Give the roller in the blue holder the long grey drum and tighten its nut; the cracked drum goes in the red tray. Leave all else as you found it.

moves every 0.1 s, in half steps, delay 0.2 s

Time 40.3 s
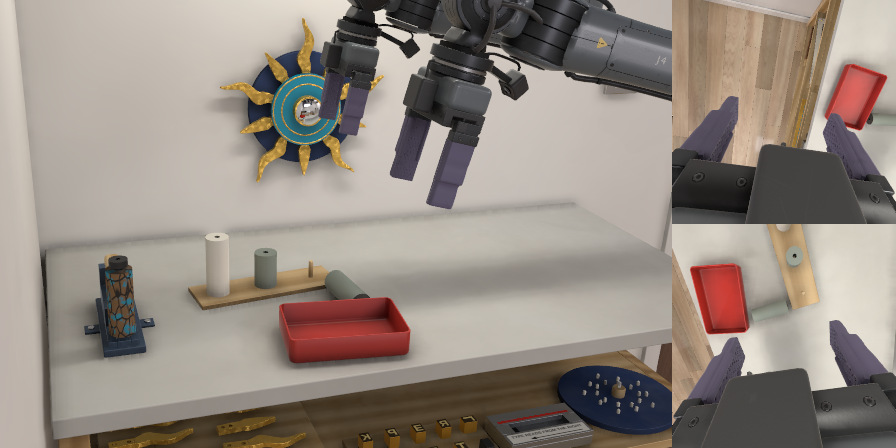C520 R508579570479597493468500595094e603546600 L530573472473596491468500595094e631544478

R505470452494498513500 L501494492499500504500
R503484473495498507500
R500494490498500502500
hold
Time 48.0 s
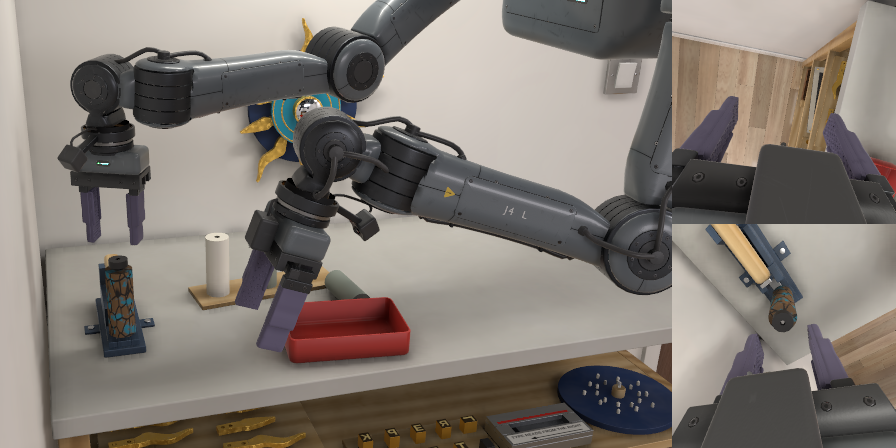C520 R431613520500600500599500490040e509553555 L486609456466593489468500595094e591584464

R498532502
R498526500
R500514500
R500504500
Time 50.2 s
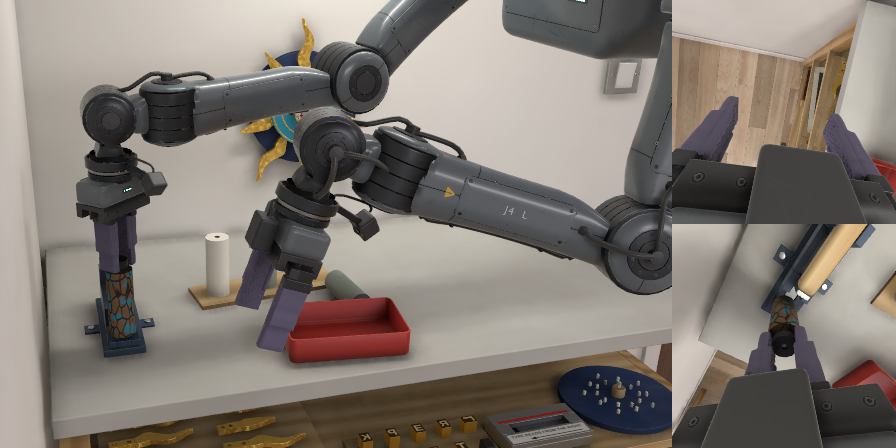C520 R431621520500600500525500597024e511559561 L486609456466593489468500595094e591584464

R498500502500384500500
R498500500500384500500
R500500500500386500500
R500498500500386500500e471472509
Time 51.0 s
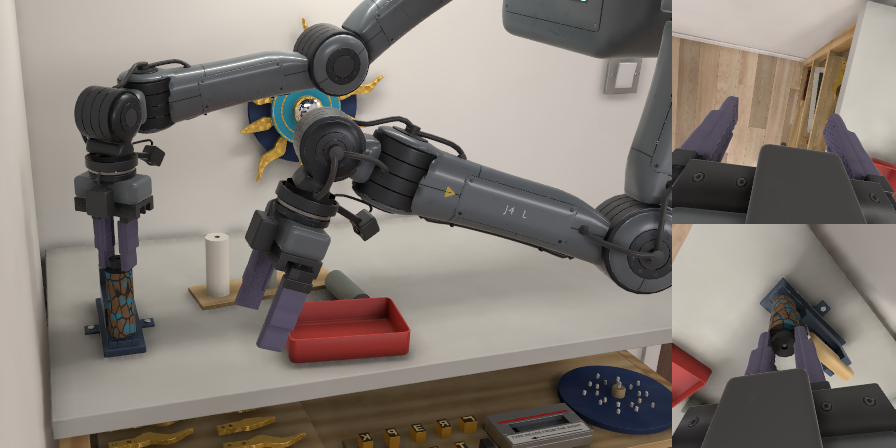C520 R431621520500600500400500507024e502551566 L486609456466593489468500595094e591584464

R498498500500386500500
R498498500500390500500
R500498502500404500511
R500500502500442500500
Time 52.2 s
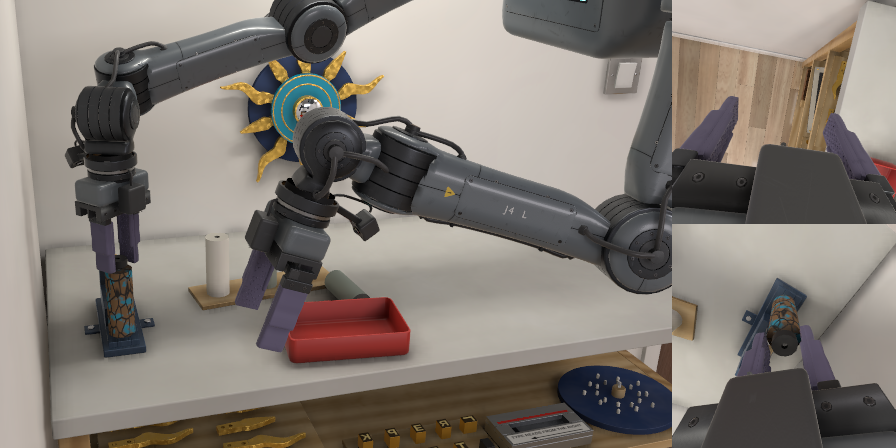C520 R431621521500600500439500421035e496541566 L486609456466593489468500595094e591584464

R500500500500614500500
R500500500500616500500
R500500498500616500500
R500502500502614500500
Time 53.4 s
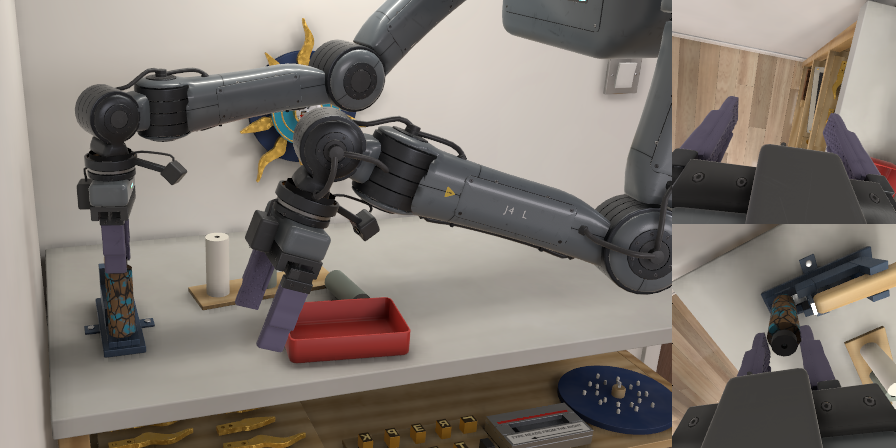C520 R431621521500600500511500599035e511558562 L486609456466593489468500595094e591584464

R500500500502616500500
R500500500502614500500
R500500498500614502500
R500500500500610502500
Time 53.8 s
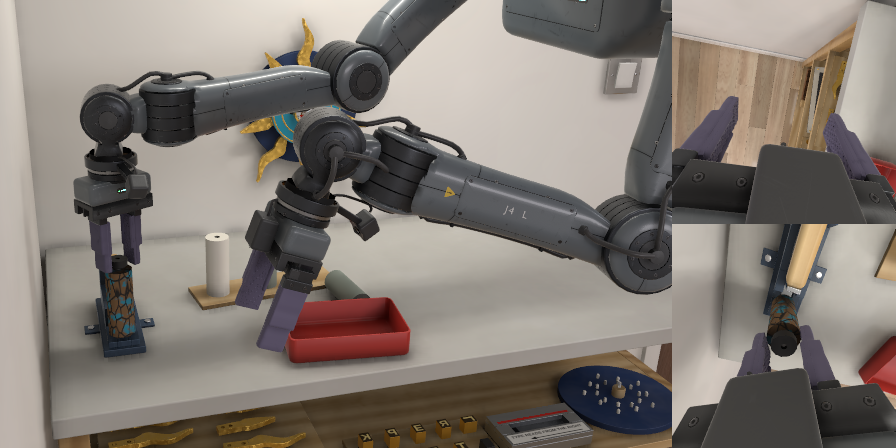C520 R431621521500600500583500555035e511557559 L486609456466593489468500595094e591584464

R500500502502596500475
R498498500502558500500
R498498500
hold
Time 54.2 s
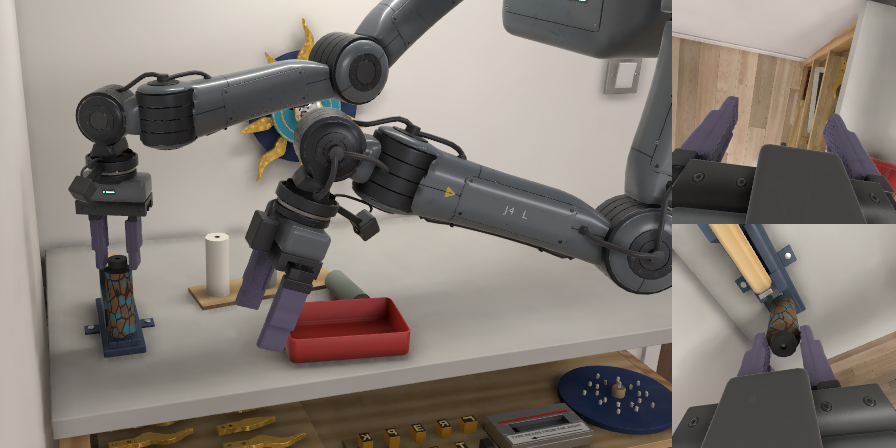C520 R431621520500600500600500491035e510553554 L486609456466593489468500595094e591584464

hold
hold
R500500500500492500500
R500500500500458500500
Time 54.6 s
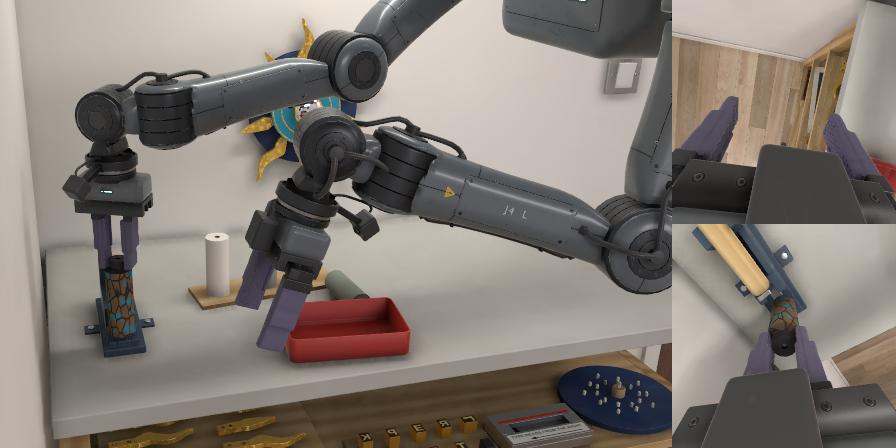C520 R431621521500600500600500490026e510553554 L486609456466593489468500595094e591584464

R500500500500418500500
R500500500498396500500
R500500500500388498500
R498500500500384500500
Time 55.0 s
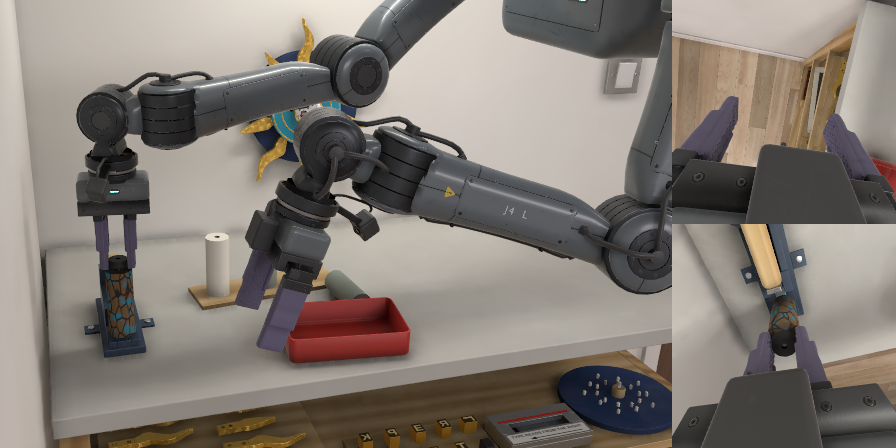C520 R431621520500600500591500542026e511556558 L486609456466593489468500595094e591584464

R498500500498384500500
R500500500500386500500
R500500500500386500500
R500500500500384498500
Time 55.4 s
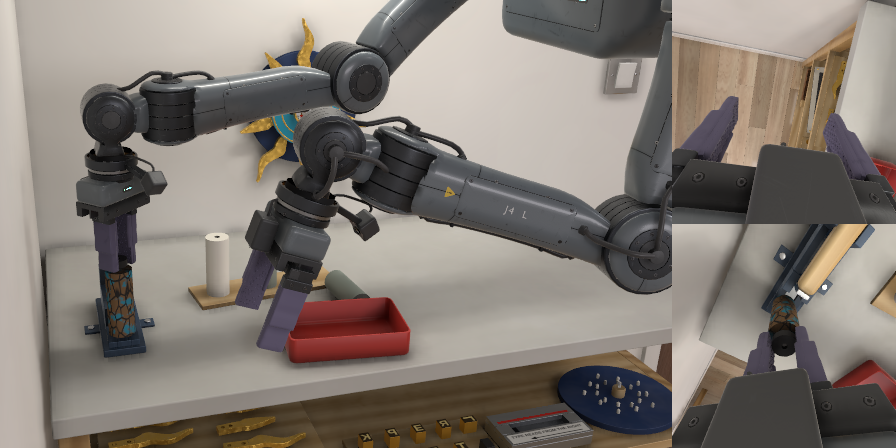C520 R431621520500600500526500597026e511559561 L486609456466593489468500595094e591584464

R500500502500384500500
R500500500500384500500
R500500500500386500500e474478511
R500500500500386500500
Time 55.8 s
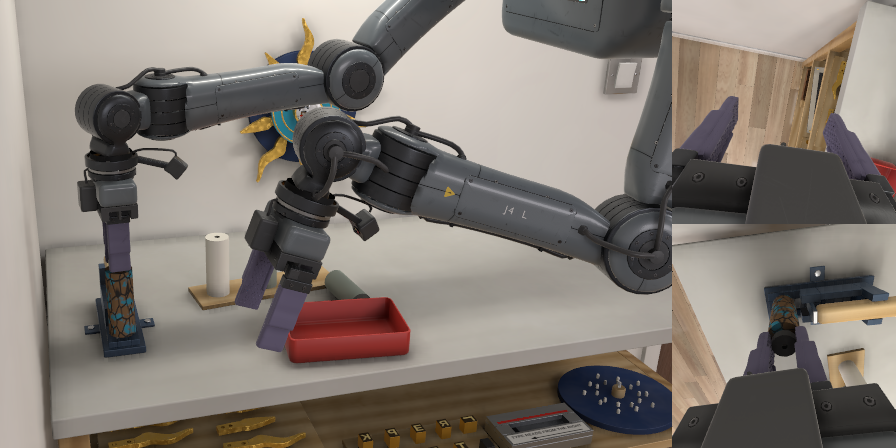C520 R431621520500600500442500581026e509557564 L486609456466593489468500595094e591584464

R500500500500384500500
R500500500502384500500
R500500500500386500500
R500500500500384500500
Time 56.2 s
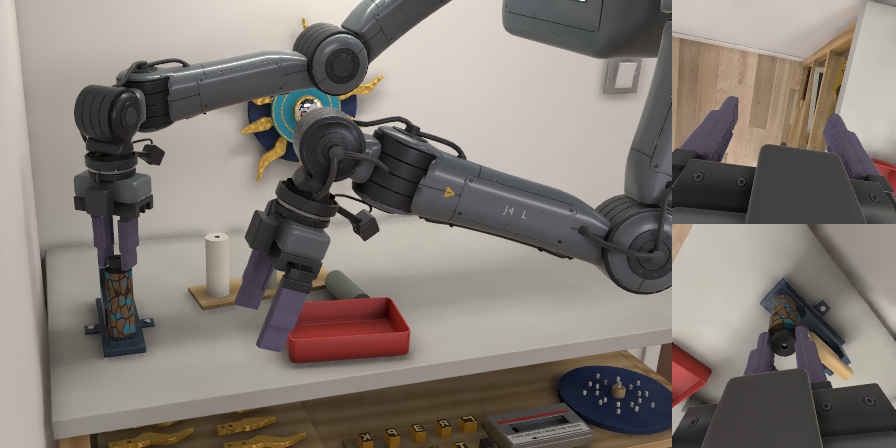C520 R431620520500600500402500518026e504553566 L486609456466593489468500595094e591584464

R500500500500386500500
R500500500500392500500
R500500502500404500500
R500500502500442500500
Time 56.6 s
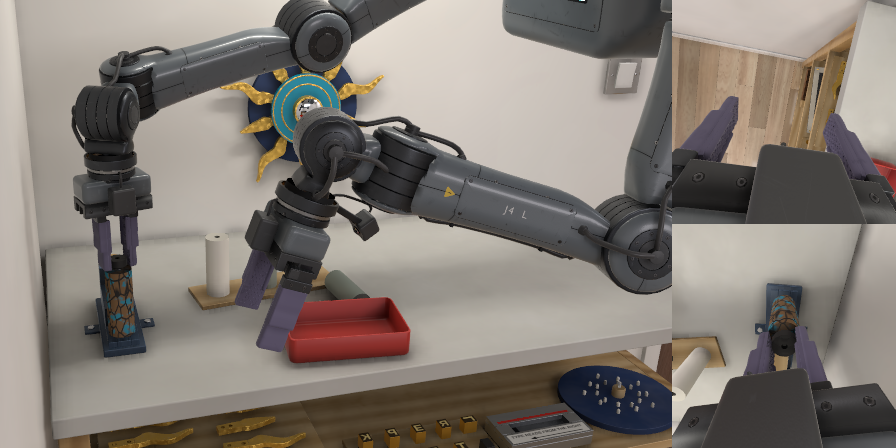C520 R431620520500600500429500429026e496542566 L485609456466593489468500595094e591584464

R500500500500480500500
hold
hold
R500500500500500500510
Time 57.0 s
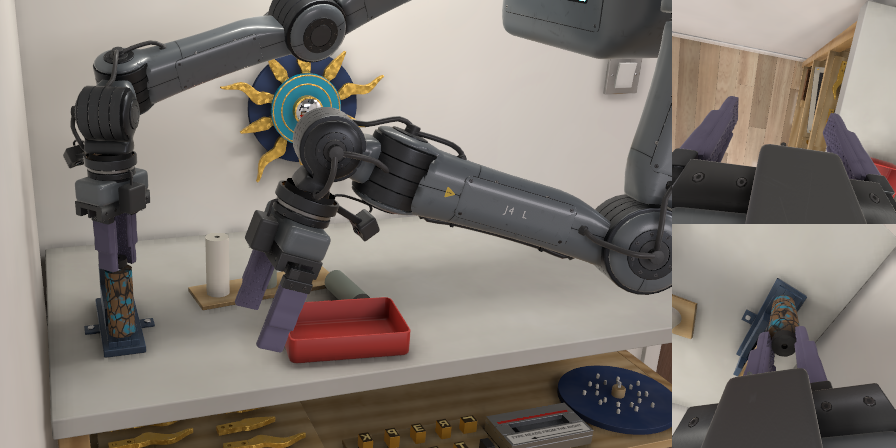C520 R431620520500600500450500413026e495539566 L486609456466593489468500595094e591584464

hold
hold
hold
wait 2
R500500500500508500500
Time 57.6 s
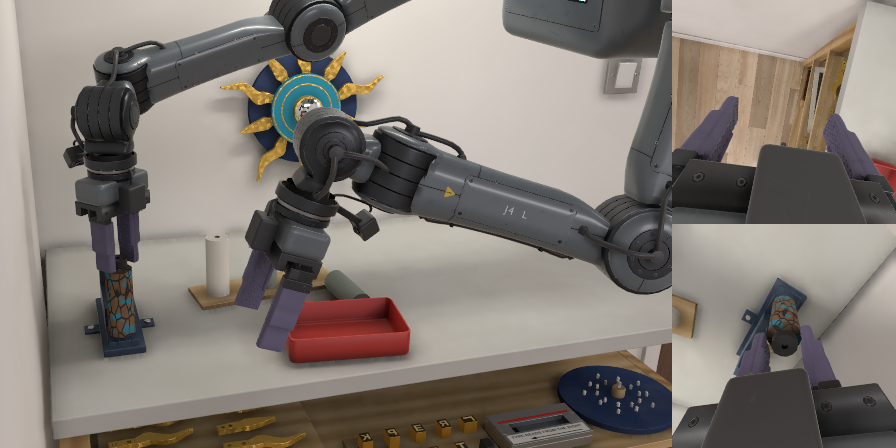C520 R431620520500600500450500413036e495539566 L486609456466593489468500595094e591584464

R500500500500542500500
R500500500500580500500e515530505
R500500500500604500500
R500500500500614500500
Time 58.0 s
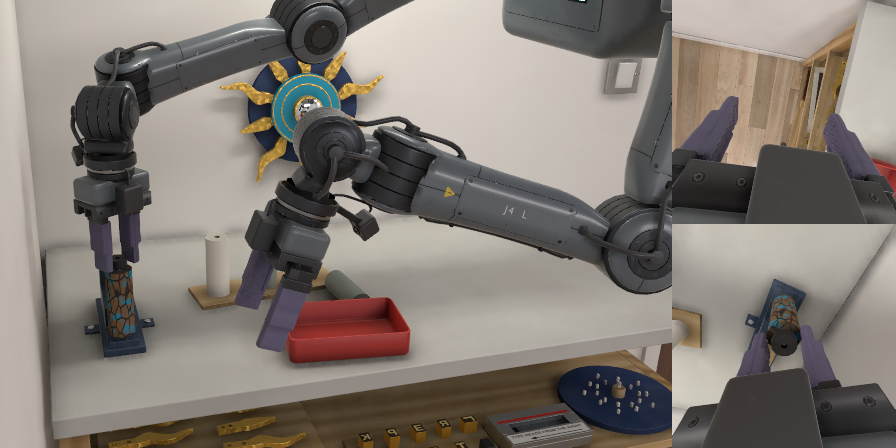C520 R430620520500600500433500426036e495540566 L485609456466593489468500595094e591584464

R500500500502616500500
R500500500502614500500
R502500500500614500500
R500500500500616502500
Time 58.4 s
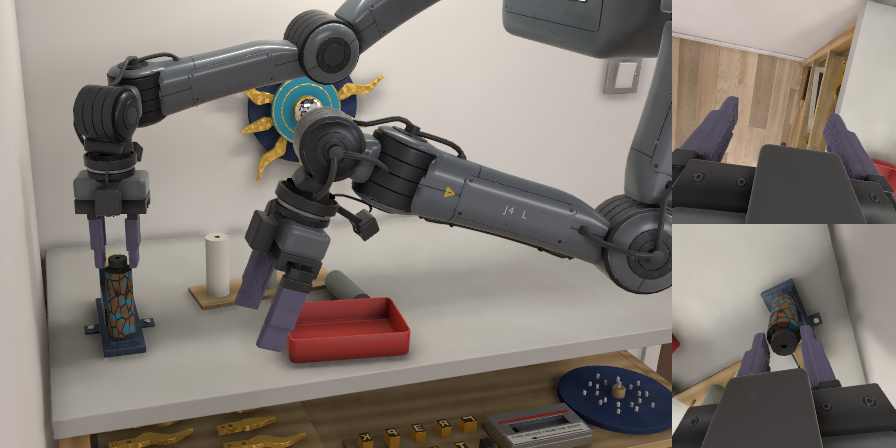C520 R431620520501600500401501513036e502550566 L486609456466593489468500595094e591584464

R500500500500616500500
R500500500500614500500
R500502500500614500500
R500500498502614500500
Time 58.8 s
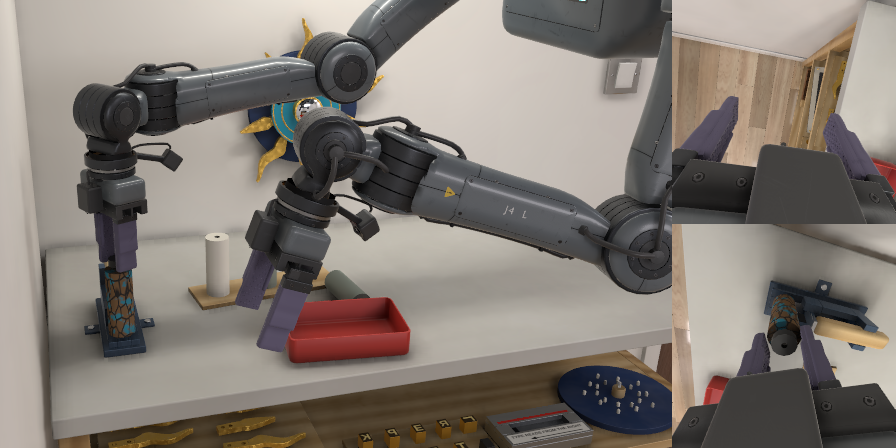C520 R431620521500600499448501585036e508557564 L486609456466593489468500595094e591584464

R500500500502614500500
R498498500500616502500
R500500500500616502500
R500502498500614500500
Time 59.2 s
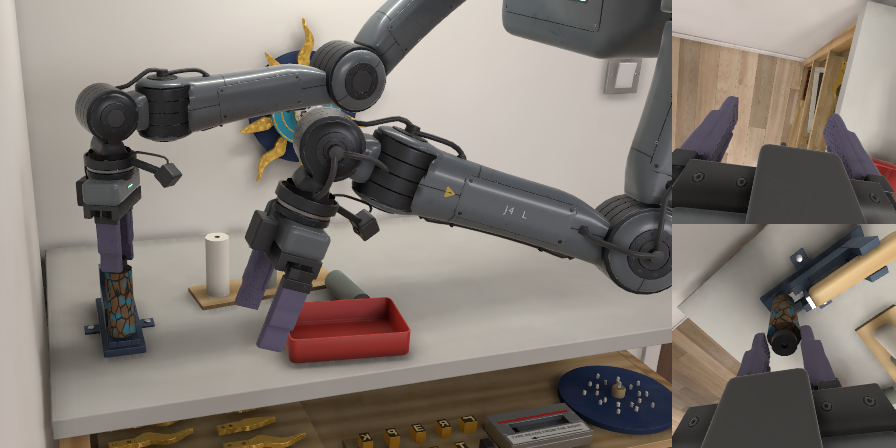C520 R431620521500600500521500598036e510558562 L486609456466593489468500595094e591584464

R500500500500614500500
R500500500502614500500
R500500500502610500500
R498500500500596500474
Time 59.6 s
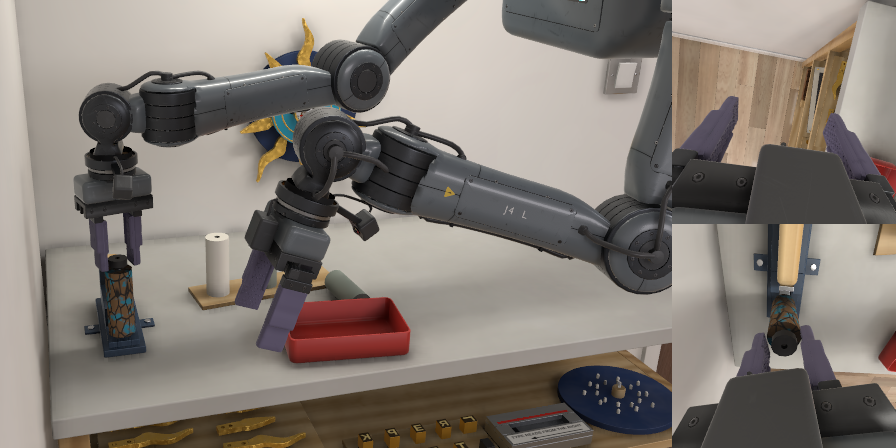C520 R431620520500600500593500536036e511556558 L486609456466593489468500595094e591584464

R500498500500558500500
R500500502502520500500
hold
R500500500
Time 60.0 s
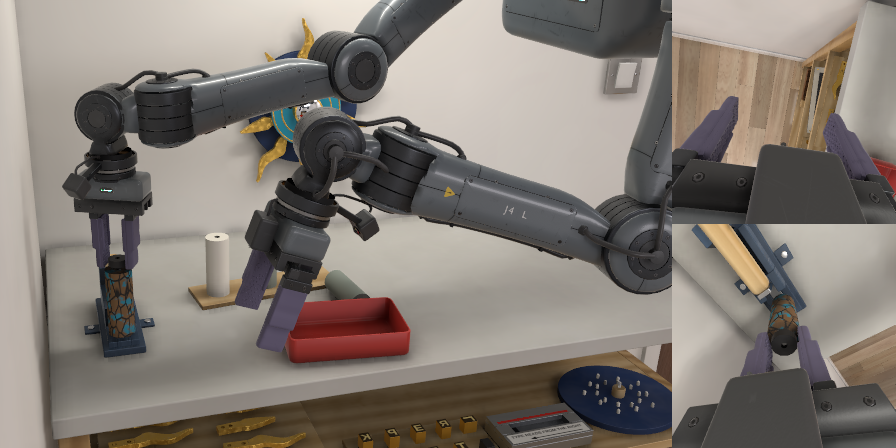C520 R431620520500600500599500490025e510553555 L486609456466593489468500595094e591584464

hold
R500500500500492500500
R500500500500456500500
R500500500500418502500
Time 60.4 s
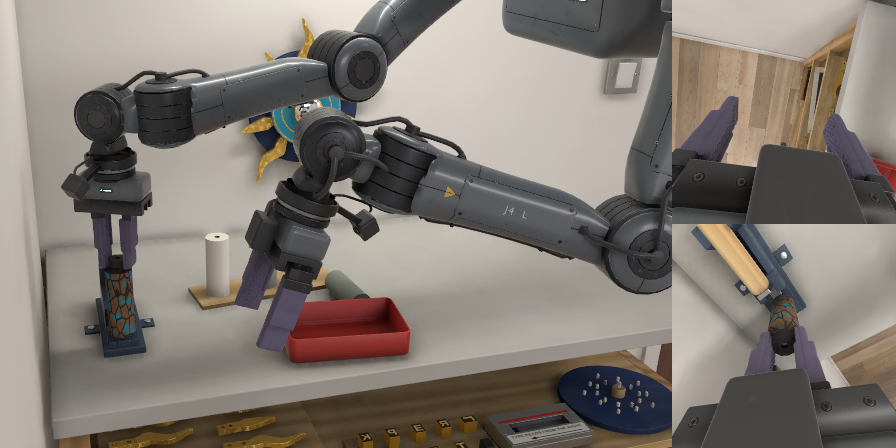C520 R431620520500600500600500492024e510553555 L486609456466593489468500595094e591584464

R500500502500396500500
R500500500500388500500
R498500500500384500500
R498500500500384500500
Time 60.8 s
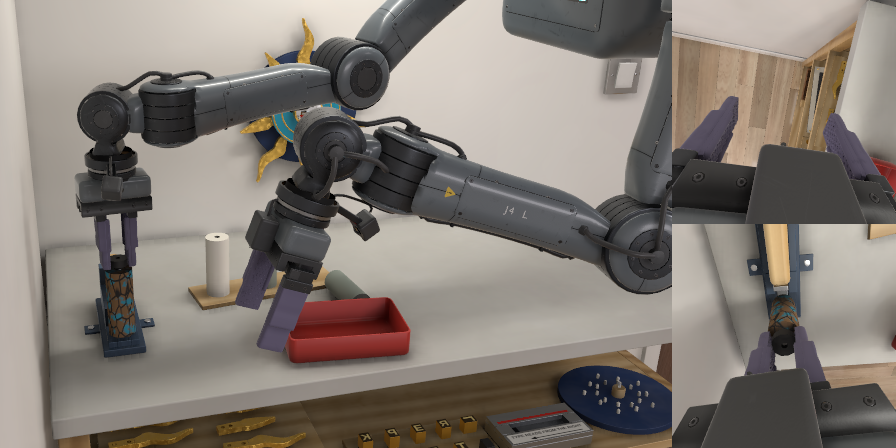C520 R431620520500600500586500551024e511556558 L486609456466593489468500595094e591584464

R500500500498384500500
R500500502498386500500
R498500502500386500500
R498500500500384500500
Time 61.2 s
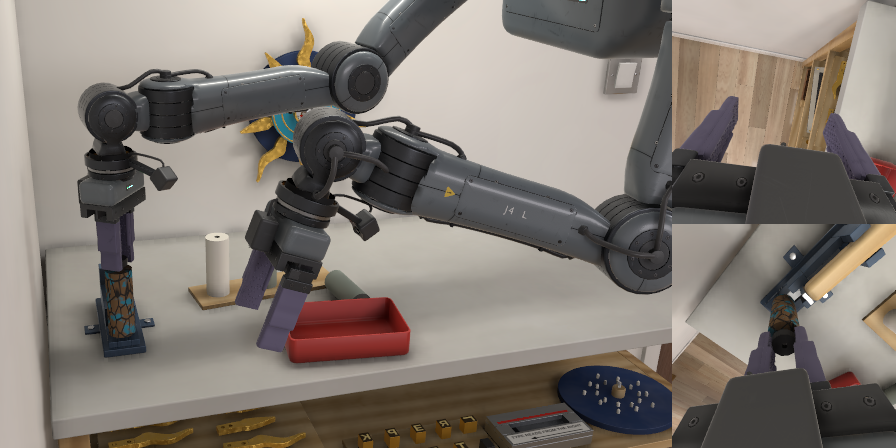C520 R431620520500600500504500600024e511559562 L486609456466593489468500595094e591584464

R500500500500384500500
R500500500500386500500e474478511
R500500500500386498500
R500500500500384498500
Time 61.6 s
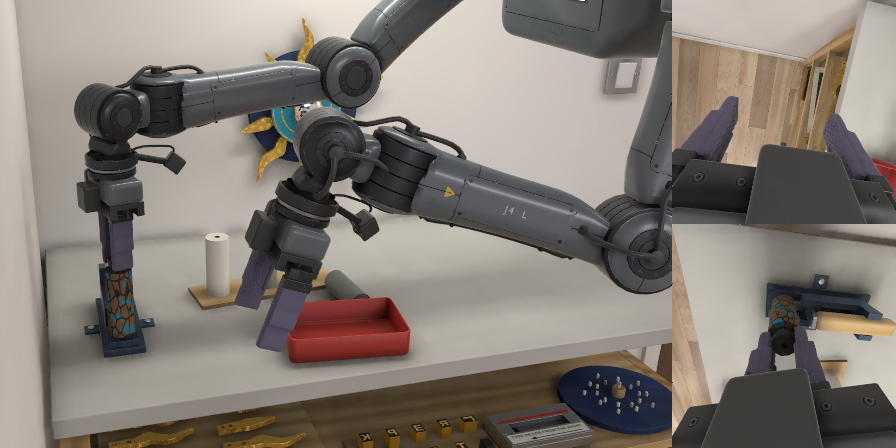C520 R431620520500600500426500567024e507556565 L486609456466593489468500595094e591584464

R500500500500384500500
R500500500500384500500
R502500500500386500500
R502500500500388500500
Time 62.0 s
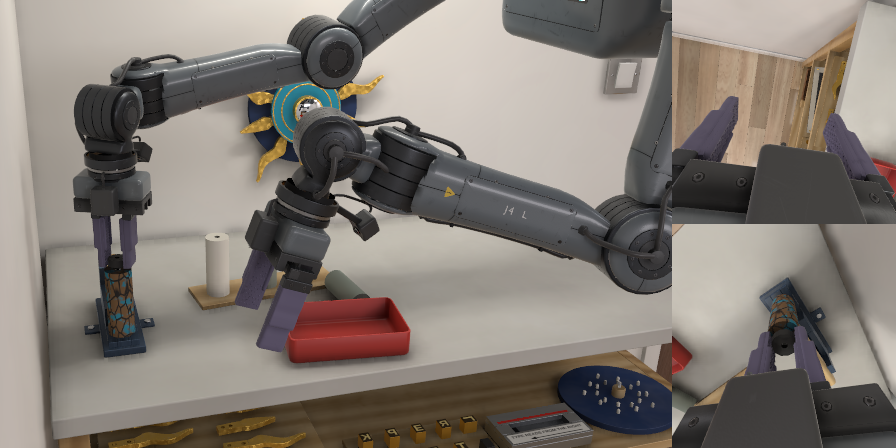C520 R431620520500600500400500496024e502550566 L486609456466593489468500595094e591584464

R500500500500390500500
R500500500500402500511
R500500500500442500500
hold
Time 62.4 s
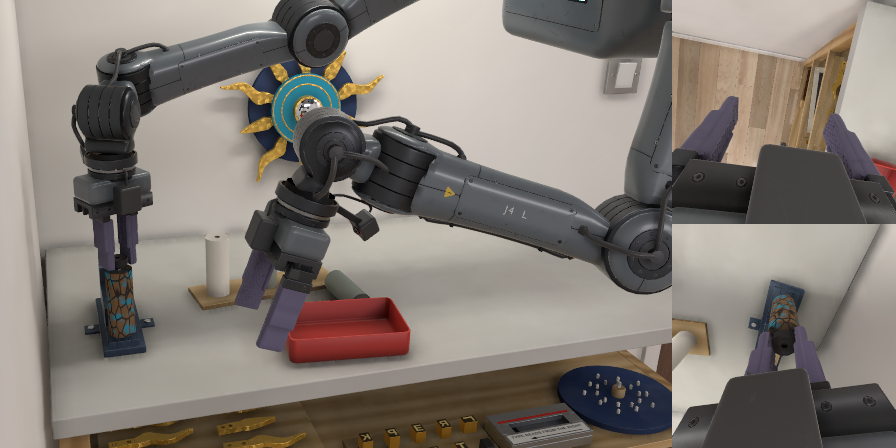C520 R431620520500600500443500418024e495540566 L485609456466593489468500595094e591584464

R500500500500498500500
R500498500500508500500
R500498500500544500500
R500500500500582500500e513528504
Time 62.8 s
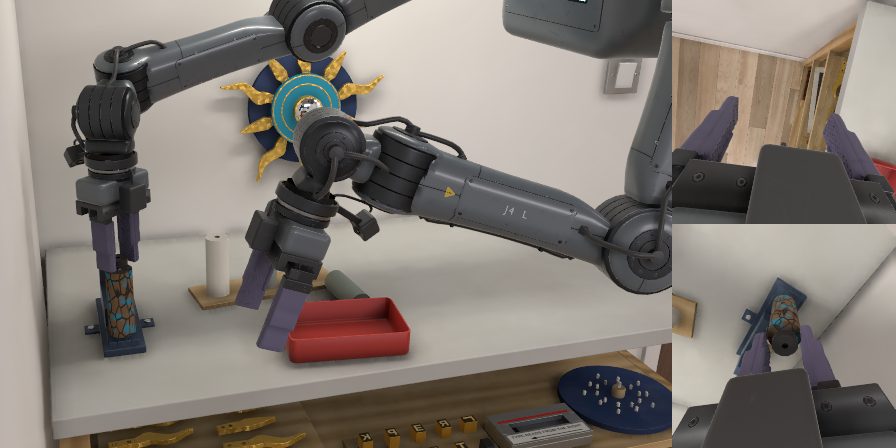C520 R431620521500600500448500414035e495539566 L486609456466593489468500595094e591584464

R500502500500604500500
R500502500500612500500
R500500500500614500500
R500500500500616500500
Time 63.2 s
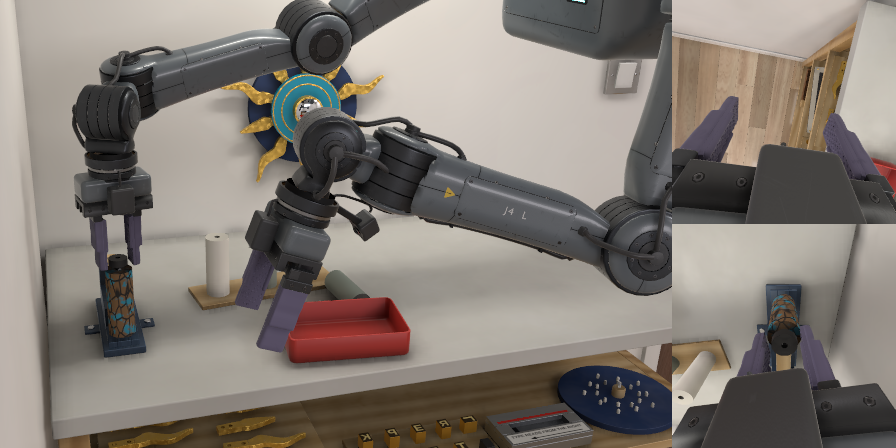C520 R431620521500600500408500460035e497544567 L486609456466593489468500595094e591584464

R500500498500616500500
R500500500500616500500
R500500500500614500500
R502502500500614500500
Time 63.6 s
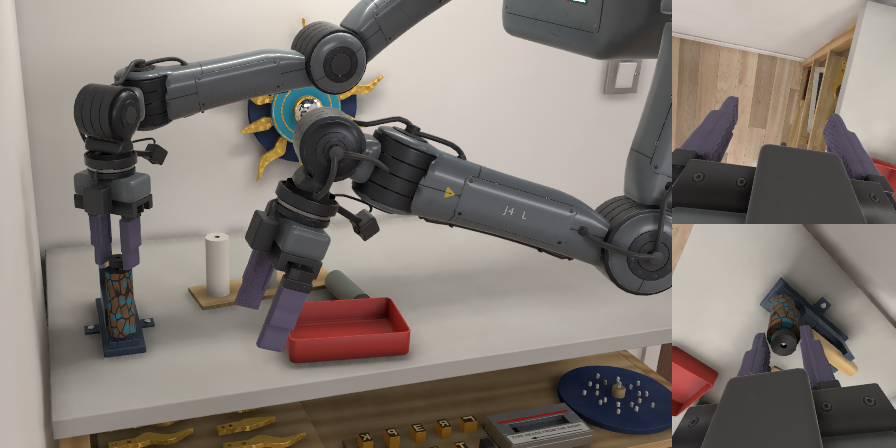C520 R431620520500600500411500545035e503552566 L486609456466593489468500595094e590584464

R500500500500614500500
R500500500502616500500
R500500498502616500500
R500500498500614500500
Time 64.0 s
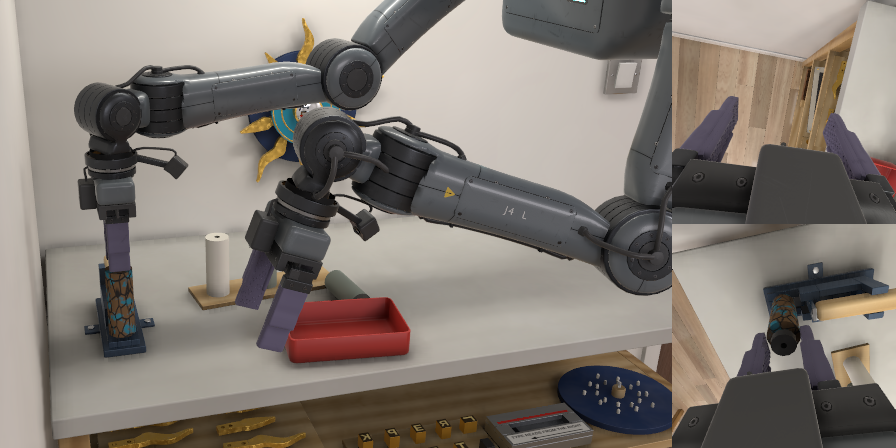C520 R431620521500600500489500599035e510558563 L486609456466593489468500595094e591584464

R500500500500614502500
R500500500500614502500
R498500500500616500500
R498500500500614500500
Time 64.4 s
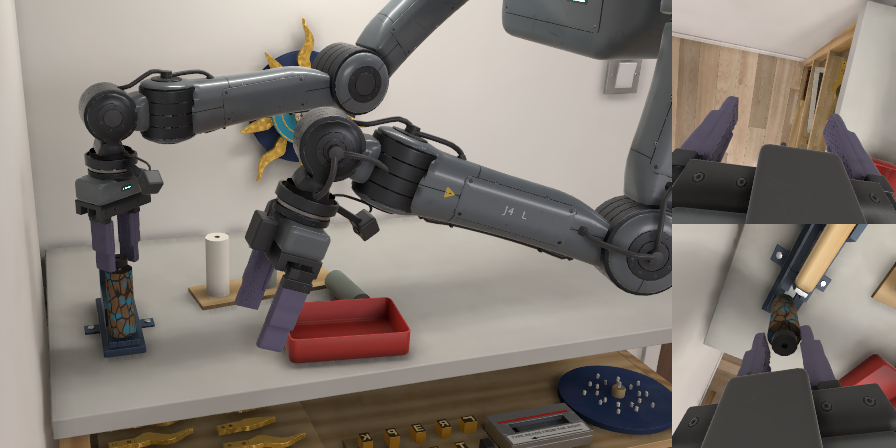C520 R431620520500600500569501572035e512559561 L486609456466593489468500595094e591584464

R500500500502608500500
R500500500502596500500
R500500500500558500500
R500498500500520500500
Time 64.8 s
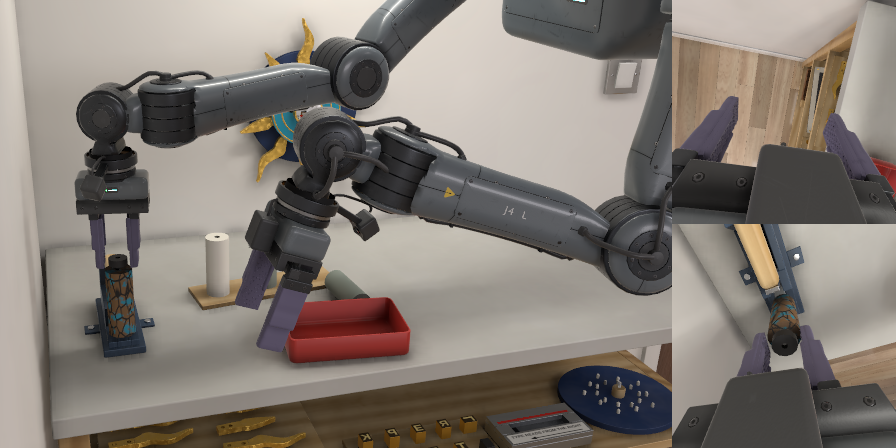C520 R431620520500600500600500507035e511556557 L486609456466593489468500595094e591584464

hold
hold
R498500500500498500475
hold
hold
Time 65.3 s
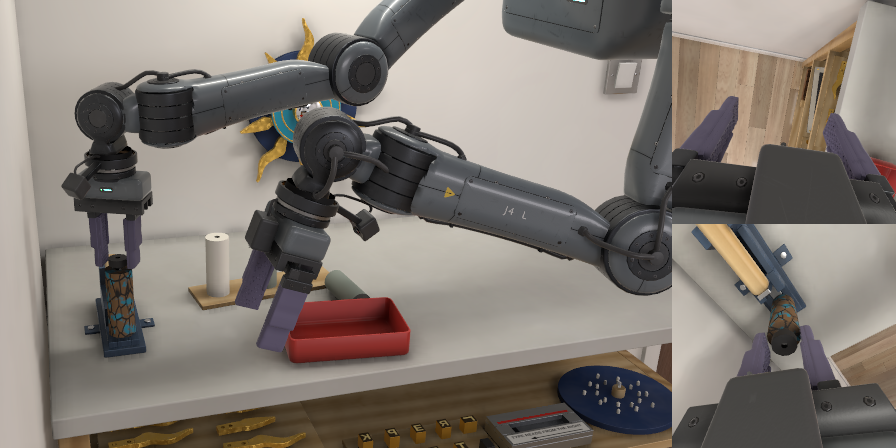C520 R431620520500600500600500490035e510554555 L486609456466593489468500595094e591584464

hold
hold
hold
R500500500500494500500
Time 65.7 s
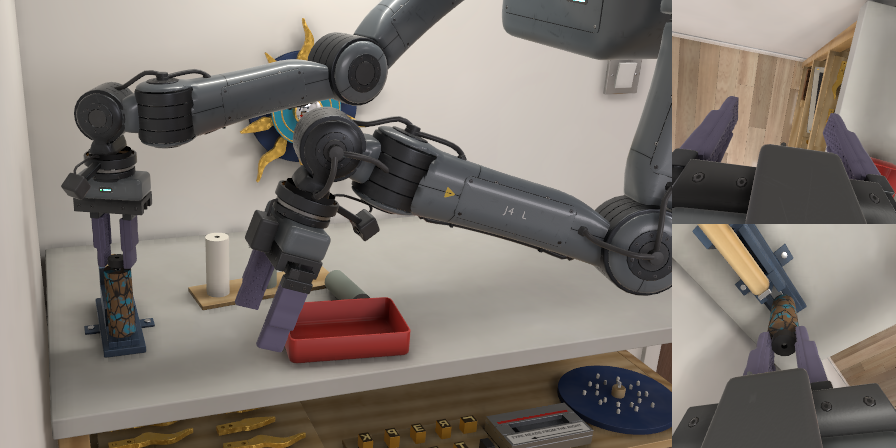C520 R431620520500600500600500490026e510554555 L486609456466593489468500595094e591584464

R500500500500458500500
R500500500500418500500
R500500500500396500500
R500500500500388500500
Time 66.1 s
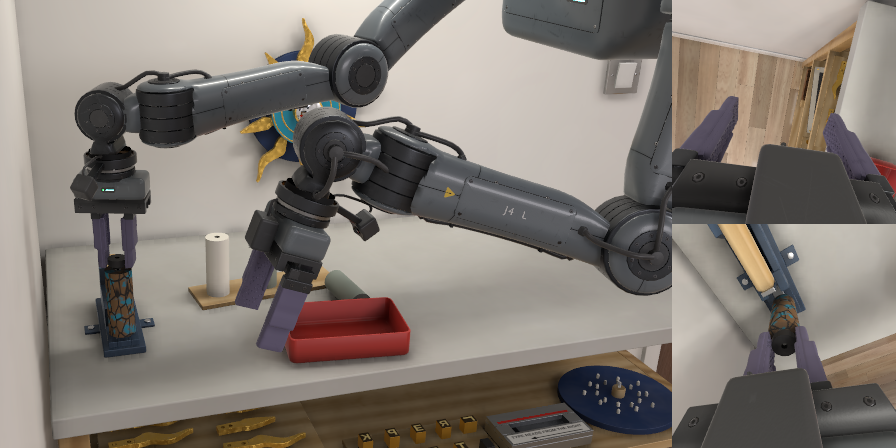C520 R431620520500600500598500522025e511556557 L486609456466593489468500595094e591584464

R500500500500386500500
R500500500500384500500
R500500500500384500500
R500500502500384500500
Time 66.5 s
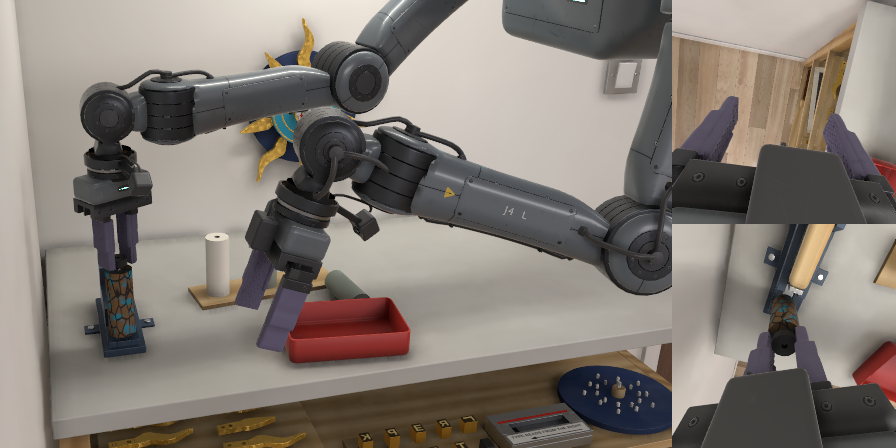C520 R431620520500600500546500589025e511559561 L486609456466593489468500595094e590584464

R500500500500386500500
R500500500500386500500
R500500500500384500500
R500500500500384500500
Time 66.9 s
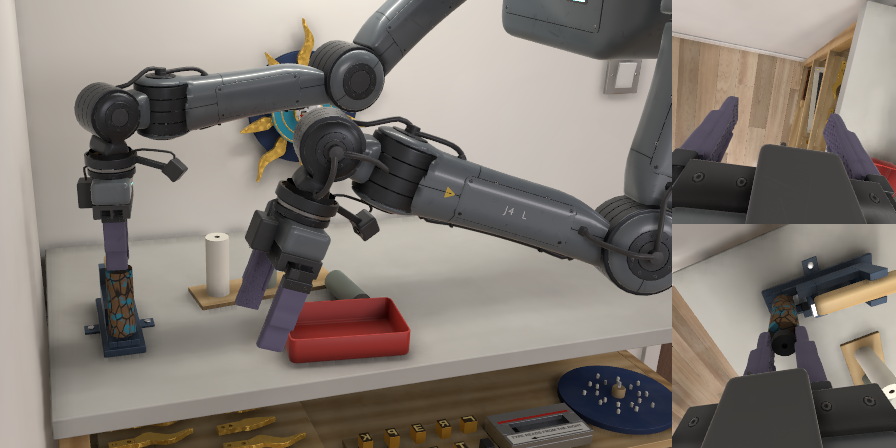C520 R431620520500600500472500596025e510558563 L486609456466593489468500595094e591584464

R500500500500386500500e471472509
R500500500500384500500
R500500500500384500500
R500500500500386500500
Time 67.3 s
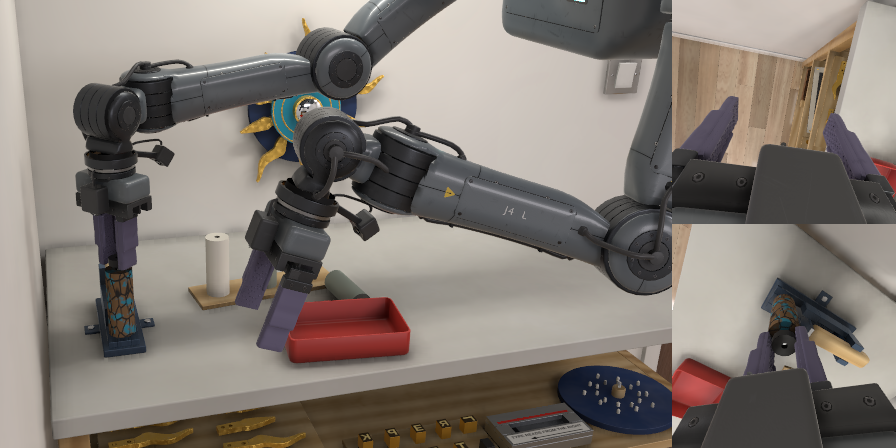C520 R431620520500600500408500539025e505554565 L486609456466593489468500595094e591584464

R500500500500386500500
R500500500500386500500
R500500500500390500500
R500500502500402500510
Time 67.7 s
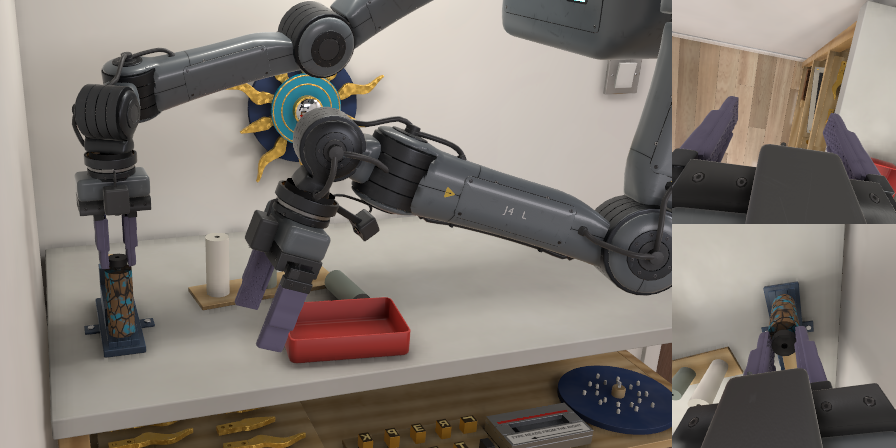C520 R431620520500600500416500445025e497543566 L485609456466593489468500595094e591584464

R500500502500442500500
R500500500500480500500
hold
R500498498500508500500
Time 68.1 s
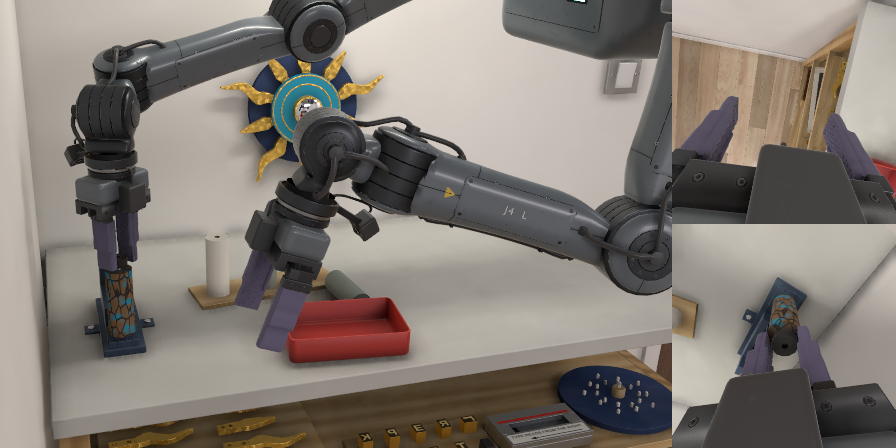C520 R431620521500600500451500413035e495539566 L486609456466593489468500595094e591584464

R500498498500544500500
R500500500500582500500
R500502500500604500500e520536509
R500500500500614500500
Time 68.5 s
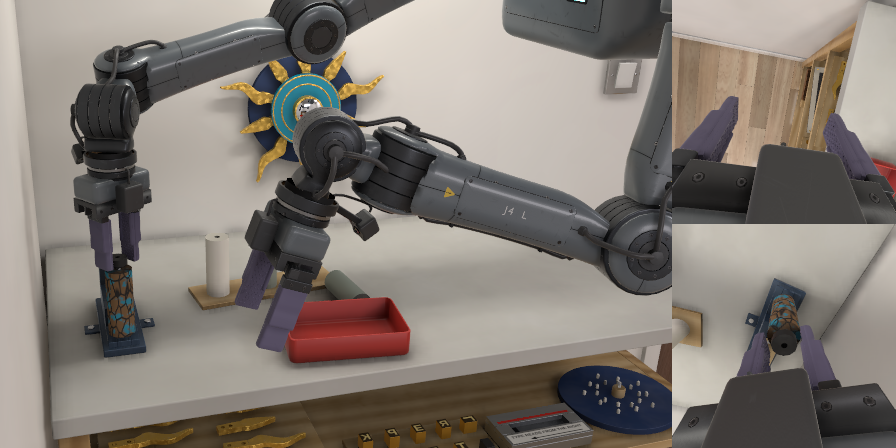C520 R431620520500600500426500433035e496541566 L486609456466593489468500595094e591584464

R500500500500616500500
R500500500500616500500
R500502500500616500500
R500502500500614500500
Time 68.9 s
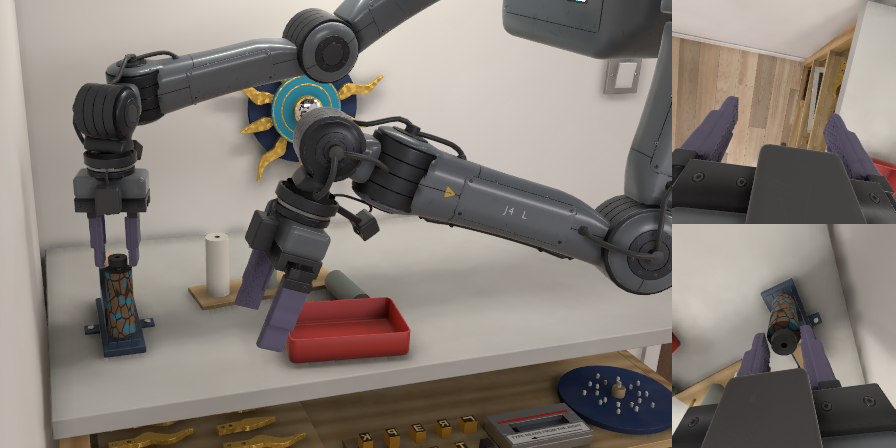C520 R431620520500600500401500514035e501550566 L486609456466593489468500595094e591584464

R500500500500614500500
R500500500502616500500
R500500500502616502500
R500500498500614502500
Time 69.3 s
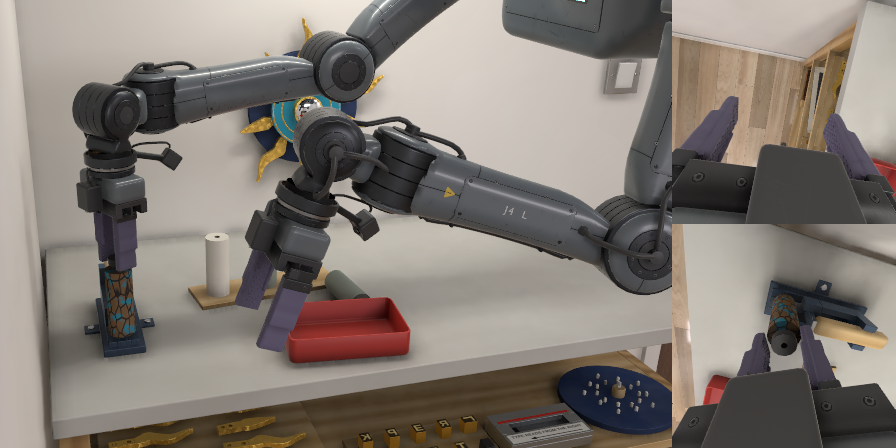C520 R431620521501600500448501585035e507556564 L486609456466593489468500595094e591584464

R500500500500614500500
R500500500500614500500
R500500500500616500500
R500500500500616500500
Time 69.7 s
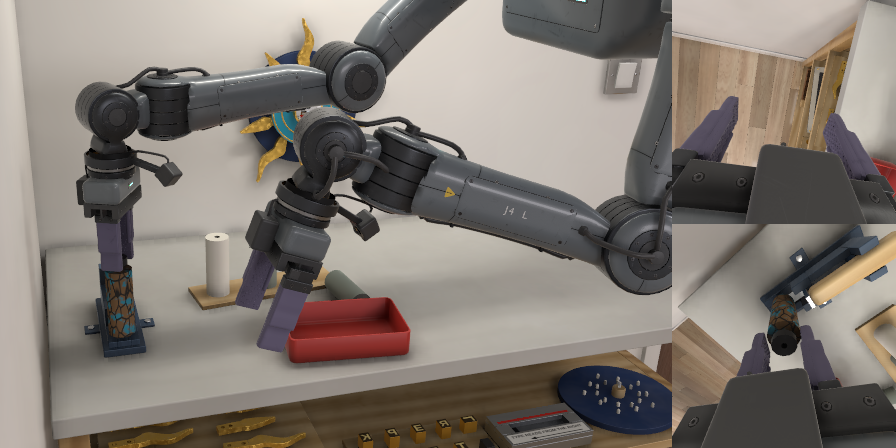C520 R431620521500600500532500595035e511559562 L486609456466593489468500595094e591584464

R500500500502614500500
R500500500502614500500
R500500500502608502500
R498500500500596502474
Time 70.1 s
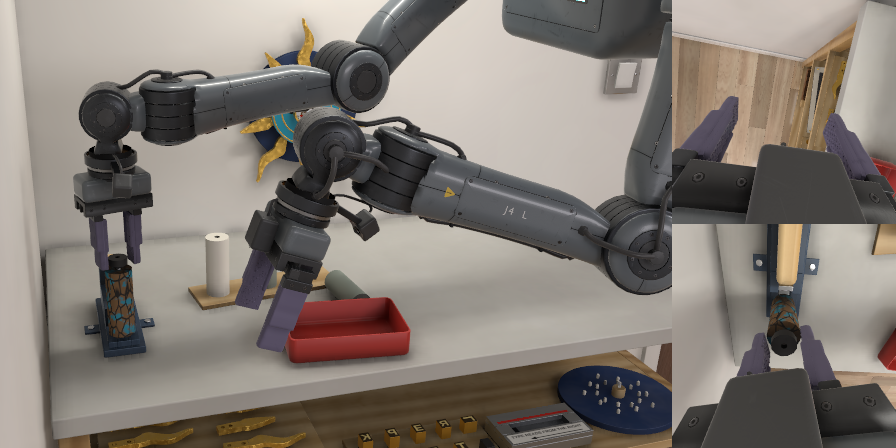C520 R431620520500600500593500536035e511557558 L486609456466593489468500595094e591584464

R500500500500558500500
hold
R500500502502502500500
hold
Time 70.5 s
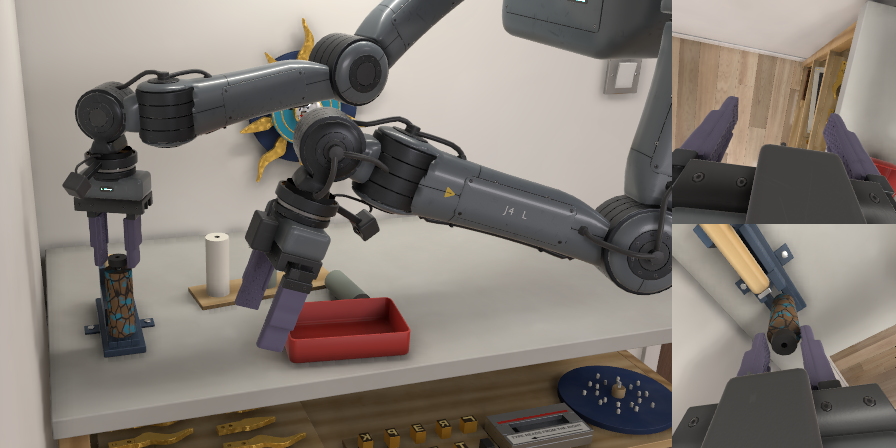C520 R431620520500600500600500490035e510554555 L486609456466593489468500595094e591584464

hold
R500500500500492500500
R500500500500456500500
R500500500500418500500
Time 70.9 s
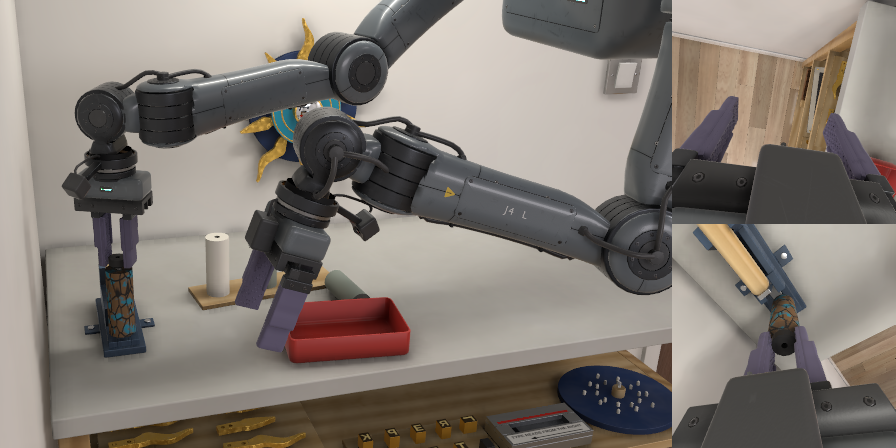C520 R431620521500600500600500491025e510554555 L486609456466593489468500595094e591584464

R498500500498396500500
R498500500498388500500
R500500500500386500500
R500500500500384500500
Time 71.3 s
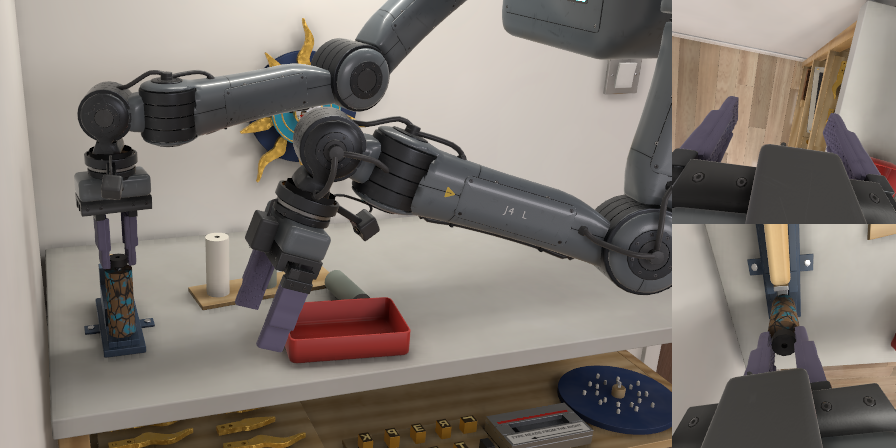C520 R431620520500600500580500560025e511558559 L486609456466593489468500595094e591584464

R500500500500384500500
R500500500500384500500
R500500500500386500500
R500500500500386500500
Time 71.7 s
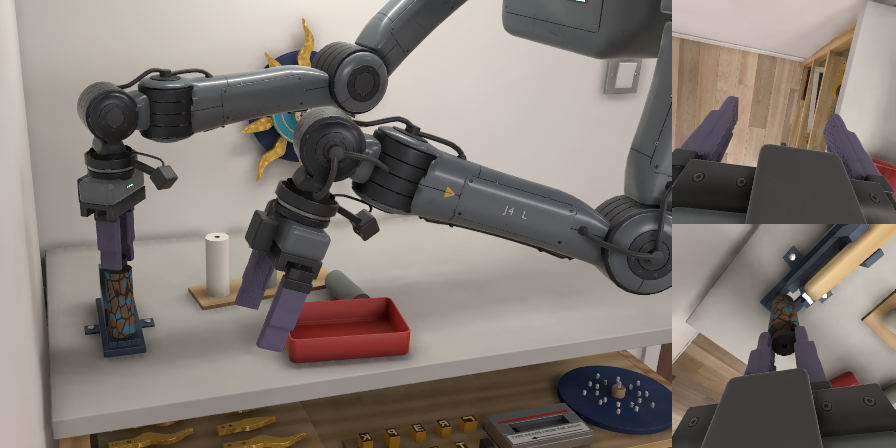C520 R431620520500600500504500600025e511559563 L486609456466593489468500595094e591584464

R500500500500384498500e476480513
R498500502500384498500
R500500500500384500500
R500500500500386500500
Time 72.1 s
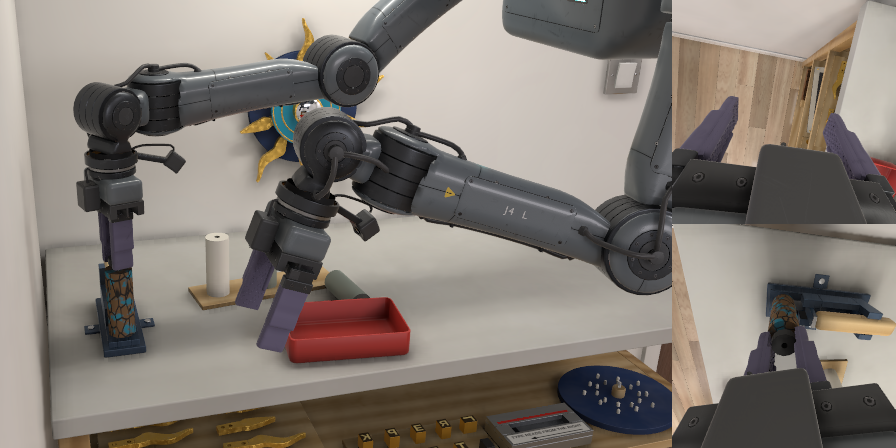C520 R431620520500600500433500574025e508557564 L486609456466593489468500595094e591584464

R500500500500386500500
R500500500500384500500
R500500500500384500500
R500500500500386500500
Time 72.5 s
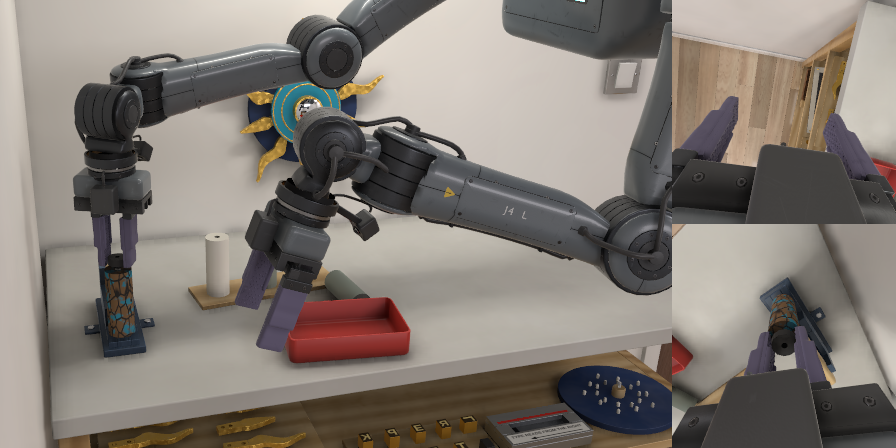C520 R431620520500600500401500485025e500548566 L485609456466593489468500595094e591584464

R500500500500392500500
R502500500500404500500
R500500500500442500500
R500500500502480500500
